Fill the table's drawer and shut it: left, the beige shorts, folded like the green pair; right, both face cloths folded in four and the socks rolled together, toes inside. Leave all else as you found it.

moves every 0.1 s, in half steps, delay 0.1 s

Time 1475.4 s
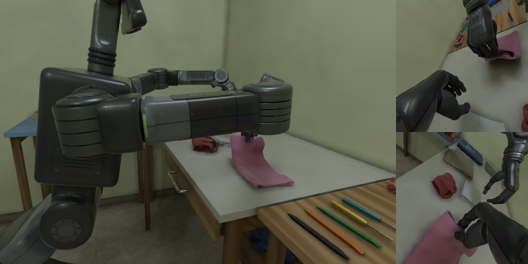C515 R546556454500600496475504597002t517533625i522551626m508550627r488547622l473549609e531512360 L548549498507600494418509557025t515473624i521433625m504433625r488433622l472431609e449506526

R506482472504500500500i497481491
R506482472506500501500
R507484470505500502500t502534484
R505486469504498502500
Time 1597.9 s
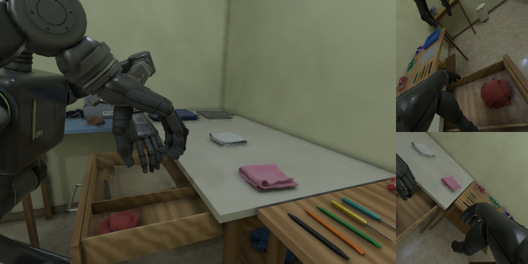C515 R478531338507600505585491552053t515513625i521581626m504581625r487581621l473582610e400515276 L456561400500600500441500580096t515517621i521390622m504389623r488387618l472389598e438492496

Li500503501l500506504
Ll500504503
Lm500501500
hold
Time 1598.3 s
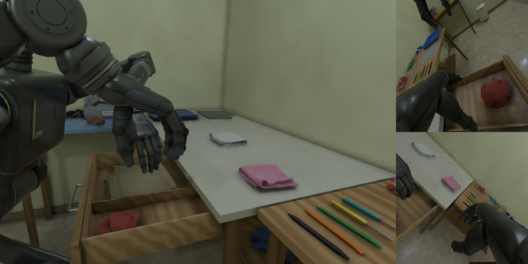C515 R478531338507600505585491552053t515513625i521581626m504581625r487581621l473582610e400515276 L456561400500600500441500581096t515512623i521394624m504393626r488393621l472397603e438492496

Lt500497501i500502501r500501500
L510492522499492497500t500490501i500511501m500506499r500507500l500504502e490488513
L526482554499482497500t500485501i500516501m500511500r500512500l501508504
L538474576498474499500t500488500m500512500r500512500
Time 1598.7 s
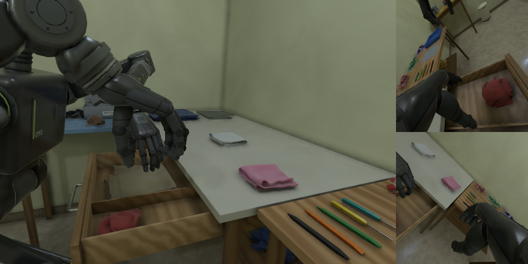C515 R478531338507600505585491552053t515513625i521581626m504581625r487581621l473582610e400514276 L458560402501600500438501578090t516505625i521402626m504398625r488398622l472398604e437491497

L541476584498472499500t499489500i500510500m500513501r500512500l500505503
L541478584499472497500t499488500i500512500m500512500r500512500l500506503
L541480584501472498500t500487500i500512500m500512500r500512500l500508503
L540482582500472500500t500496500i500505500m500511500r500511500l500511502e463498547
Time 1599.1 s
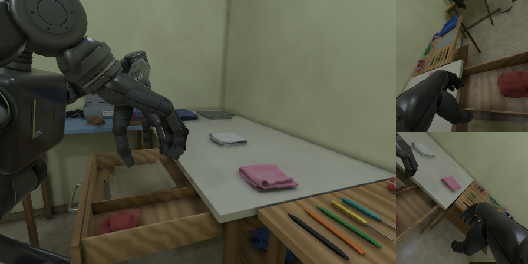C515 R478531338507600505585491552053t515513625i521581626m504581625r487581621l473582610e399514276 L467556420502600499423502564058t515489625i521418625m504414626r488414622l472407608e430491510

L542484583498472499500t500498500i500503500m500505500r500505500l500512501e462498544
L541486584499472497500t500498500i500502500m500504500r500504500l500504500e464502541
L543486585501470498500l500503500e467506538
L542490587501470498500i500502500l500502500e469508534
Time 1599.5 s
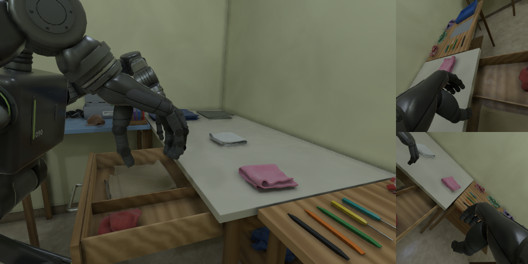C515 R478531338507600505585491552053t515513625i521581626m504581625r487581621l473582610e399514276 L475553437503600499412503547046t515484625i521423625m504423626r488422622l472418610e422491520

L541494584501472498500t501490498i500506499m500504499e472506529
L544496588499472497500t500499500i501500500m500501500
L542498592499472497500i500498500m500499500
L542500596501472498500
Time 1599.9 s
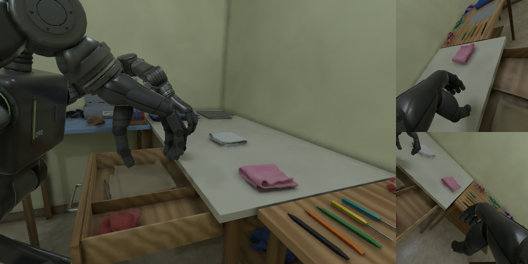C515 R478531338507600505585491552053t515513625i521581626m504581625r487581621l473582610e400515276 L485552455504600499404504528039t515480624i521426625m504425625r488423622l472421610e415493527

L542502600501472498500m500499500e477514522
L543504603500472500500e477512521
L544506606500472500500e482510516
L544506601501472498500
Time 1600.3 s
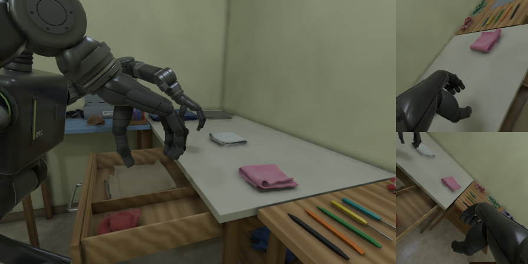C515 R478531338507600505585491552053t515513625i521581626m504581625r487581621l473582610e400515276 L494553476504600499400504508043t515482625i521424625m504424625r488423622l472421610e410496532

L542506596501472498500
L544508592501472498500
L544508586501472498500
L545508575501472498500e516500490
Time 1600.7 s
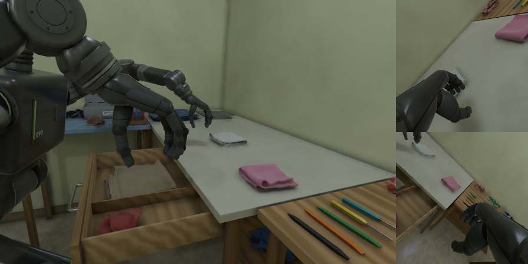C515 R478531338507600505585491552053t515513625i521581626m504581625r487581621l473582610e400515276 L503555495505600500401505489043t515482625i521424625m504424625r488423622l472421610e408499534

L544510564501472498500e524500485
L544508553501476498500e530504483
L542512543501482498500e531508481
L540514538501488498500
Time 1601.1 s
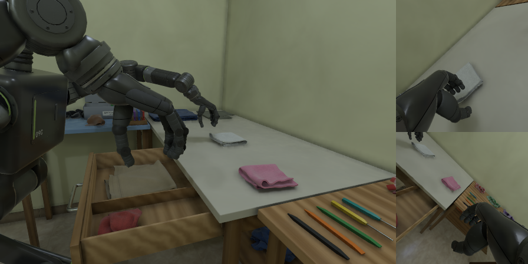C515 R478531338507600505585491552053t515513625i521581626m504581625r487581621l473582610e399514276 L512557508505600501405505470043t515482625i521424625m504424625r488423622l472421610e413500531

L540516533501490498500
L540516529501492498500
L538516524500492500500
L526512514500494500500
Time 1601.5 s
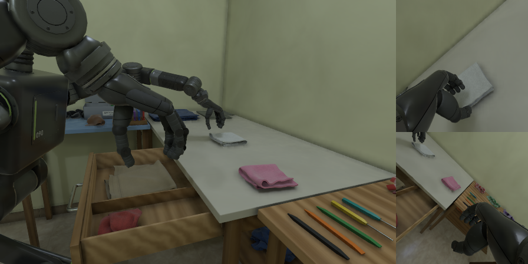C515 R478531338507600505585491552053t515513625i521581626m504581625r487581621l473582610e400515276 L521561515505600502407506464043t515482625i521424625m504424625r488423622l472421610e419503527

L510506507
L501500503501498498500
hold
L497498501
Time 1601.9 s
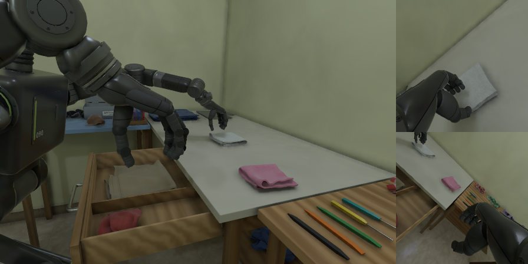C515 R478531338507600505585491552053t515513625i521581626m504581625r487581621l473582610e400515276 L524563516505600502408506462043t515482625i521424625m504424625r488423622l472421610e422504525

L505504502
L518514504499500502500
L527522503
L527522503499500502500
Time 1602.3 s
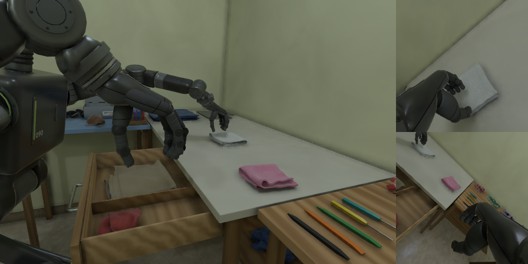C515 R478531338507600505585491552053t515513625i521581626m504581625r487581621l473582610e400515276 L526565517504600502408505462043t515482625i521424625m504424625r488423622l472421610e424505524

L521522503
L514520504499500502500
L510520502
L507520503
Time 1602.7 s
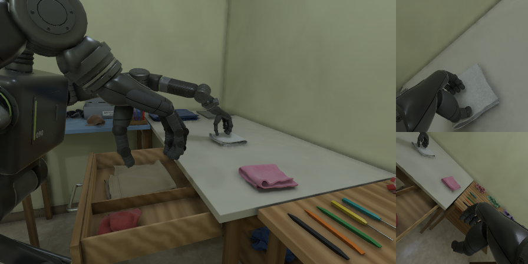C515 R478531338507600505585491552053t515513625i521581626m504581625r487581621l473582610e400515276 L531570518503600501408503462043t515482625i521424625m504424625r488423622l472421610e429509520

L506518501
L504516500
L500512500
hold
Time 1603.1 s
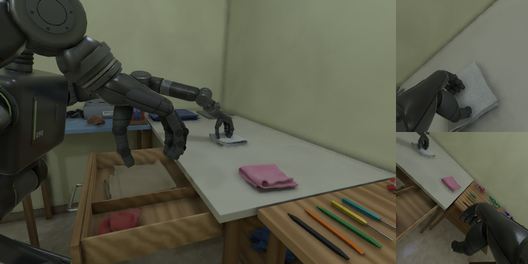C515 R478531338507600505585491552053t515513625i521581626m504581625r487581621l473582610e400515276 L532574518503600501408503462043t515482625i521424625m504424625r488423622l472421610e431512518

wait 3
Lt500501500
hold
L497500501
hold
Li500500501
hold
hold
L497500501
L494500499
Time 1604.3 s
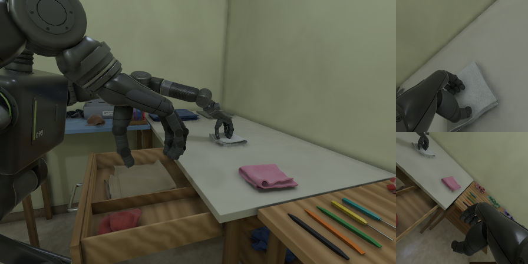C515 R478531338507600505585491552053t515513625i521581626m504581625r487581621l473582610e400515276 L532574517503600501408503462044t515482624i521424626m504424625r488423622l472421610e431513518

L490500498i500500499m501500500
L486498498
L482498496
L481500494
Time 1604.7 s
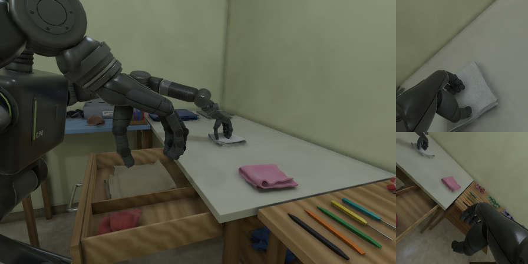C515 R478531338507600505585491552053t515513625i521581626m504581625r487581621l473582610e400515276 L530574517503600501408503462043t515482624i521424625m505424625r488423622l472421610e429512519

L479500493
L476500494i501500500m499500500
L476500494
L476500494
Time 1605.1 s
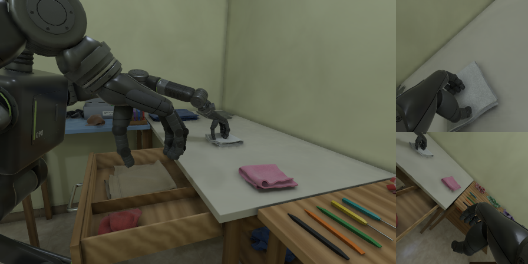C515 R478531338507600505585491552053t515513625i521581626m504581625r487581621l473582610e400515276 L526574515503600501408503462044t515482624i521424625m504424625r488423622l472421610e426511522

L477500492t501502499
L478500495
L484500497i499500501
L490498498t500502500
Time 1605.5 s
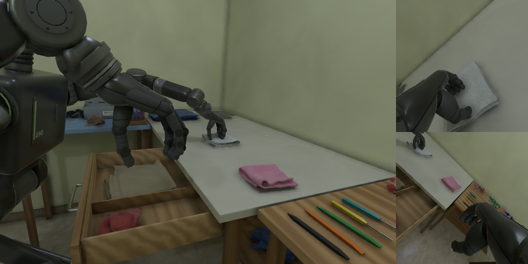C515 R478531338507600505585491552053t515513625i521581626m504581625r487581621l473582610e400515276 L522575514503600501408503462044t516483623i522424625m504424625r488423622l472421610e423510525

Lt500501501
Li500501500m500501500
hold
Li500501499
L496500500t499500500
L490500498
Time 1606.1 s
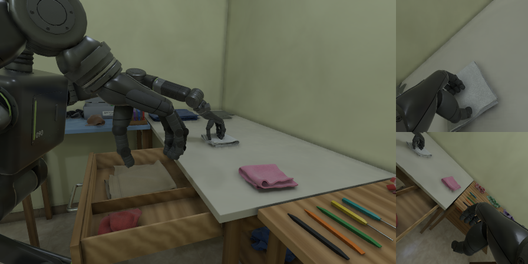C515 R478531338507600505585491552053t515513625i521581626m504581625r487581621l473582610e400515276 L521574514503600501408503462044t516483624i521424626m504424625r488423622l472421610e423510526

L483500494
L476498491
L467500490t500500501
L463500490
